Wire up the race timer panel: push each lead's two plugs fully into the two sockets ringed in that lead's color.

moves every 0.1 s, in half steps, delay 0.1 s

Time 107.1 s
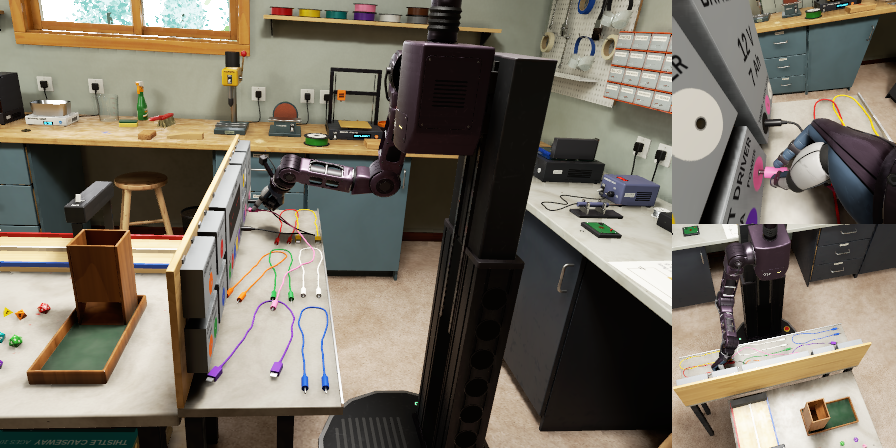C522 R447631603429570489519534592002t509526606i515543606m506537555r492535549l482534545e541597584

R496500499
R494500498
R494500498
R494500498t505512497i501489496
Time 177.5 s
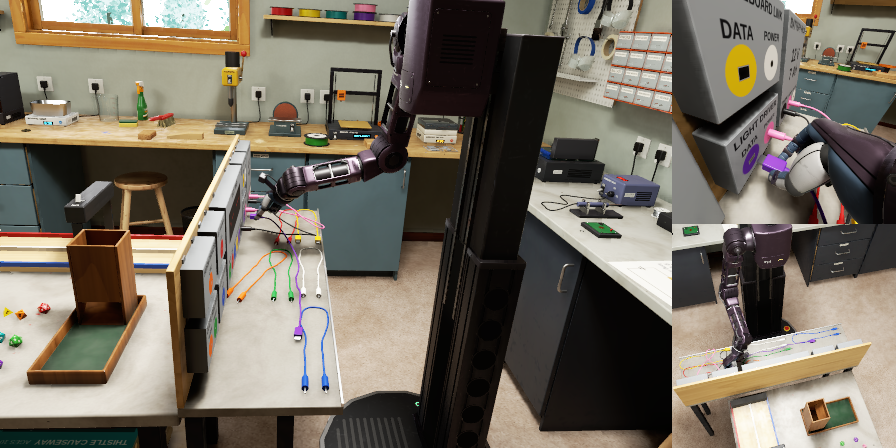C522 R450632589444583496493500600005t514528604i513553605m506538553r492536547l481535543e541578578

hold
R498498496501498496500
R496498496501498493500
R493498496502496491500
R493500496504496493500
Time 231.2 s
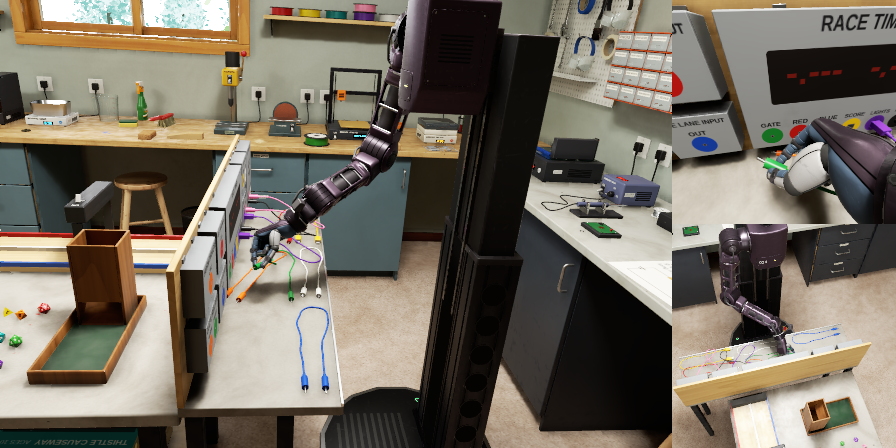C522 R464629506482576438408508537002t517528604i513549605m505537555r492535549l482534545e534577576

R498500530e495494533 B500516500
R498500533e495494533 B499516500
R496500531 B499516500
R499500531 B500515500
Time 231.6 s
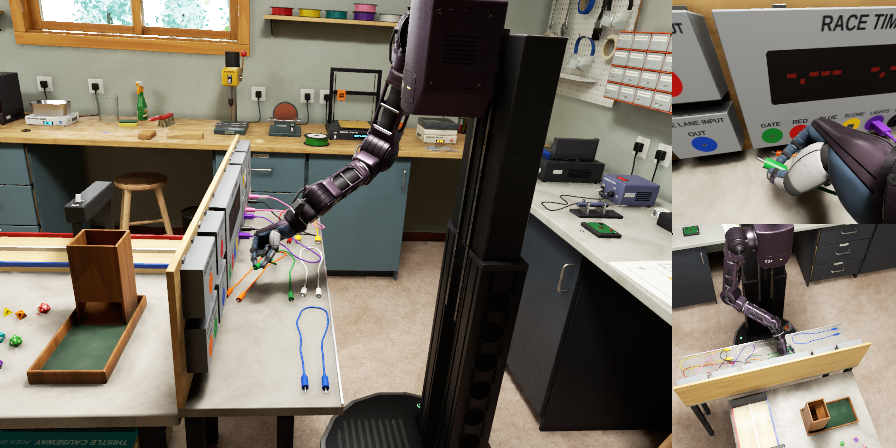C522 R464629506482576438408508538002t517528604i513549605m505537555r492535549l482534545e534576576

R499500528 B500514500
R496500526 B500513500
R496500523 B500512499
R498500520 B500510499
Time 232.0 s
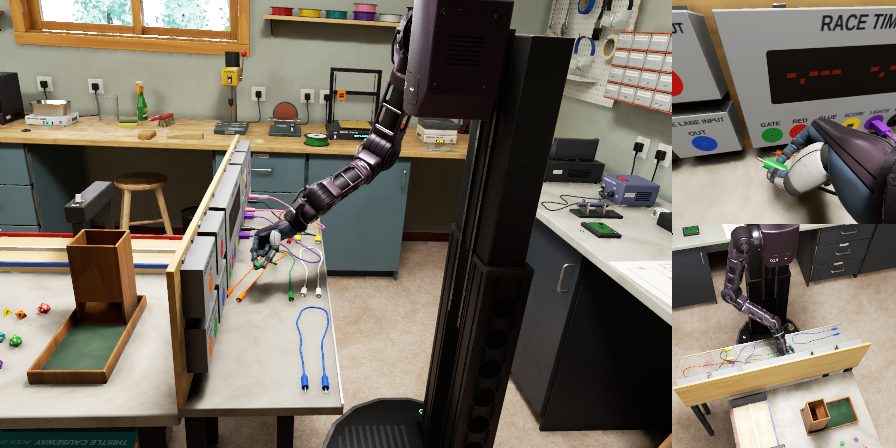C522 R464629506482576438408508537002t517528604i513549605m505537555r492535549l482534545e536575574

R500500516 B500508500
R499500513 B500506501
R499500507 B500504500
hold
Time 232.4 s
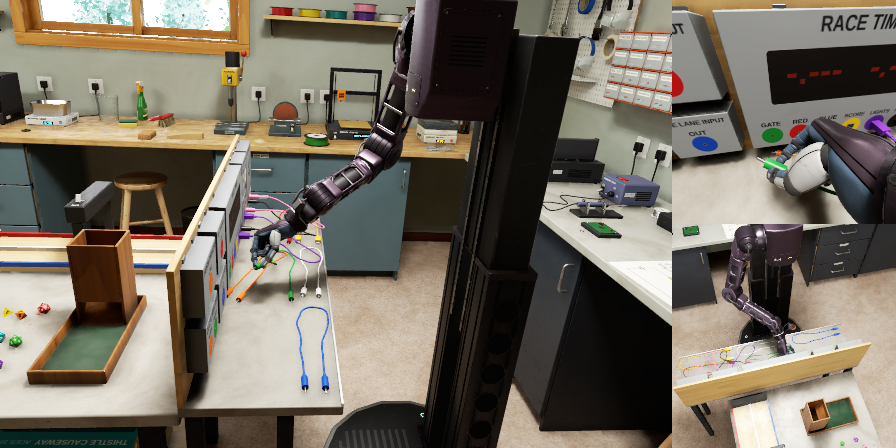C522 R464629506482576438408508537002t517528604i513549605m505537555r492535549l482534545e536574573

hold
hold
R501500499499506499500
R503500497497514495500
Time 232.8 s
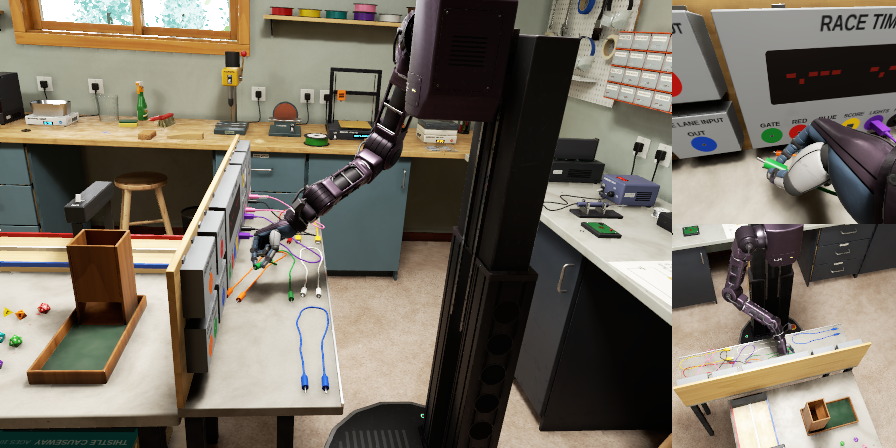C522 R464629506482576438408508538002t517528604i513549605m505537555r492535549l482534545e536574573

R504498496494524492500
R505498494491530489500
R507498495489534488500
R507500495489536488500
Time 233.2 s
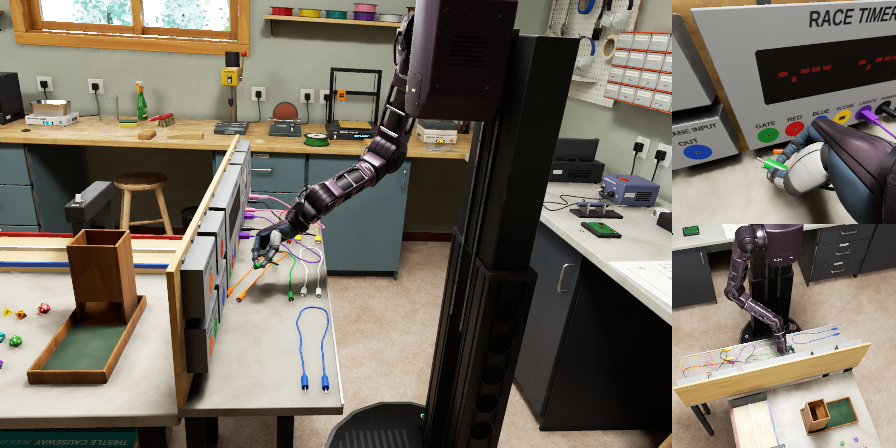C522 R465629506476574438415515550002t517528604i513549605m505537555r492535549l482534545e540576569

R505498494489538488500
R505500494489538488500e519508461
R505500494489538488500
R504500496489536488500
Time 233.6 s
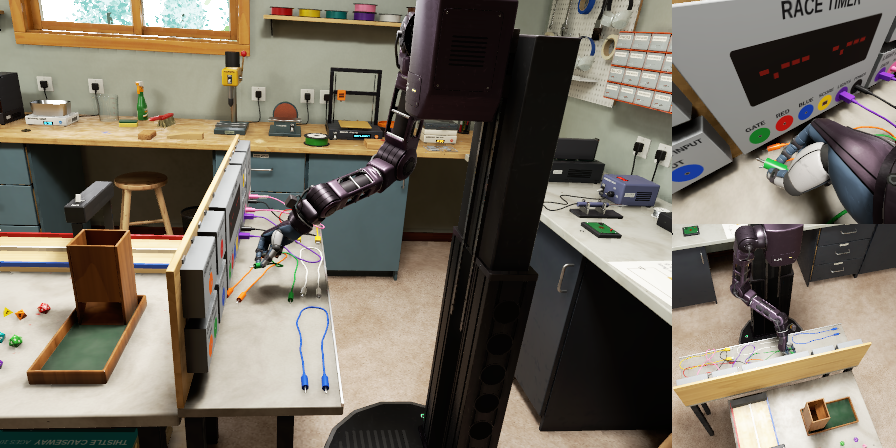C522 R465628505468572438429525566002t517528604i513549605m505537555r492535549l482534545e545578561

R504500496489536488500
R505500494489536488500
R505502494488536487500
R502502494489536488500
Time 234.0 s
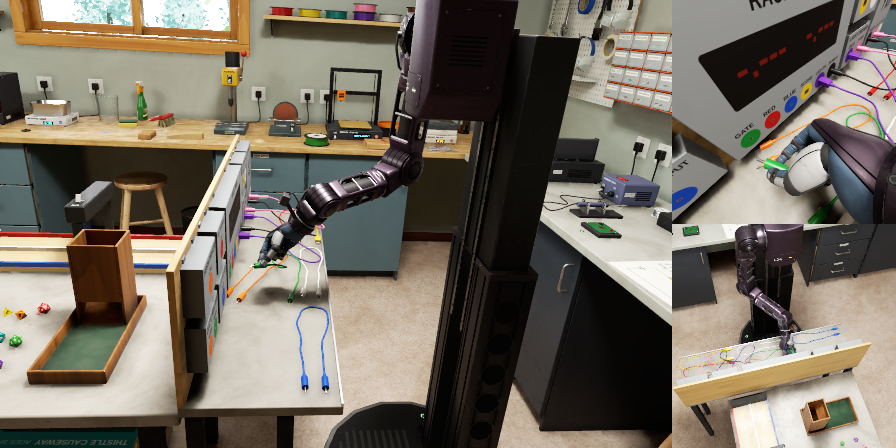C522 R466628505459570442450536579002t517528604i513549605m505537555r492535549l482534545e548579553

R500506494489538488500e497500458
R497510492491536486500e485498468
R485516492491530489500e468498479
R477518493494522492500e457496488
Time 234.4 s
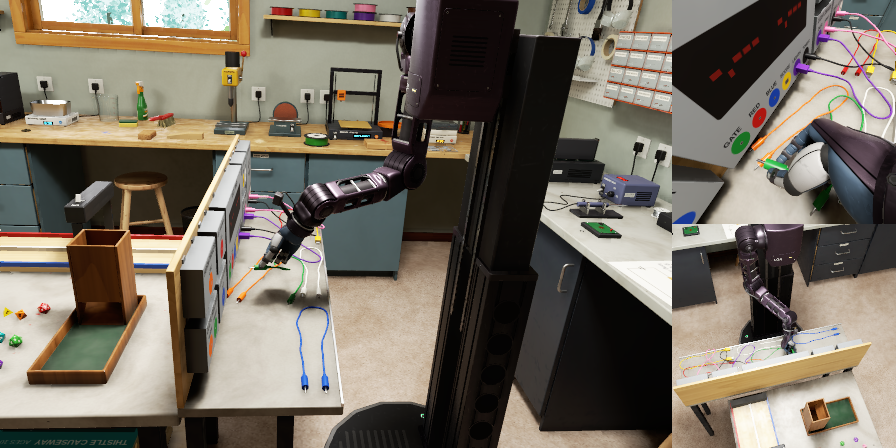C522 R466630504450570449478547586002t517528604i513549605m505537555r492535549l482534545e548579545

R471514496497514495500e456494496
R473504497e462494501
R483500498
R493500499
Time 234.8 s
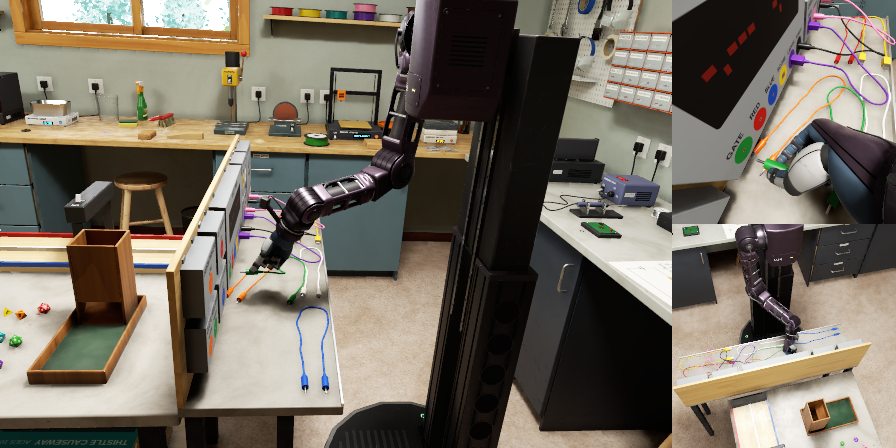C522 R461632503448571452489550586002t517528604i513549605m505537555r492535549l482534545e539578543

hold
hold
hold
hold
R496500499499502501500
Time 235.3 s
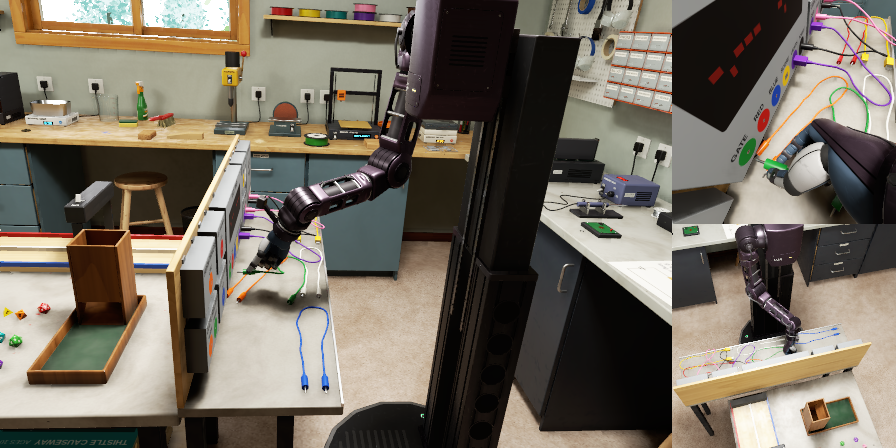C522 R460632503448571452489550586002t517528604i513549605m505537555r492535549l482534545e538578543

R492500501500504503500
R487500502500504503500
R489500503500504503500
R493500502
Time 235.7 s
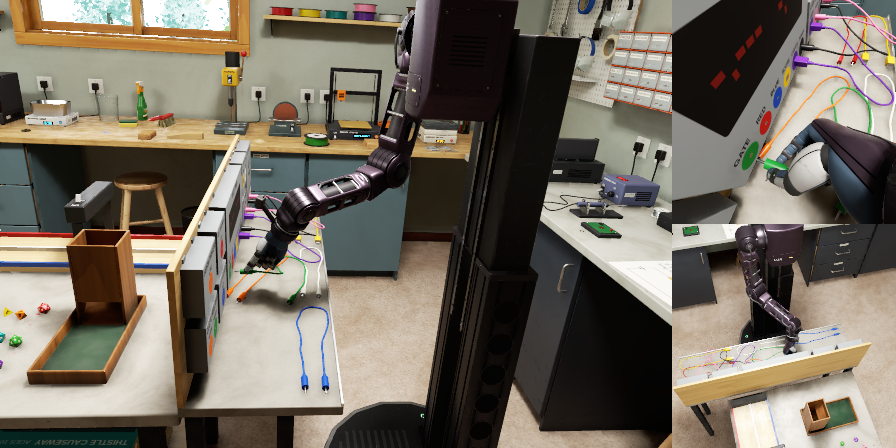C522 R458632504446570453490550586002t517528604i513549605m505537555r492535549l482534545e538578543

hold
hold
R500500497
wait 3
R499498499
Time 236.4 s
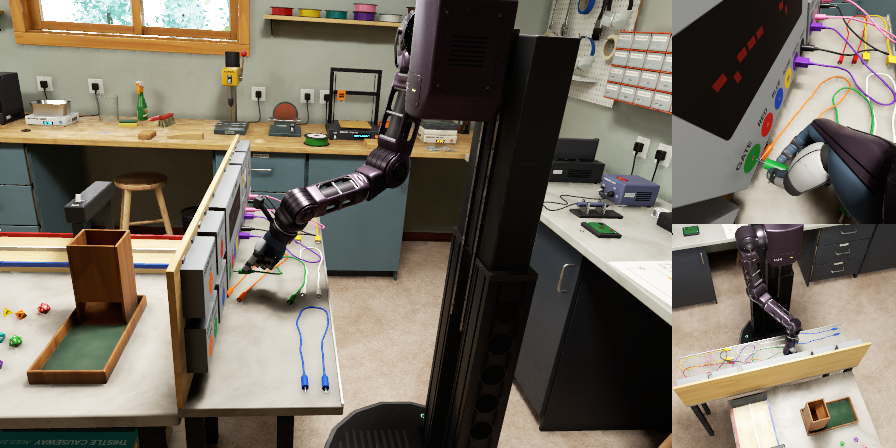C522 R457632504445569453491550586002t517528604i513549605m505537555r492535549l482534545e537578543

R496498499
R494498498
R494500498
R494500498
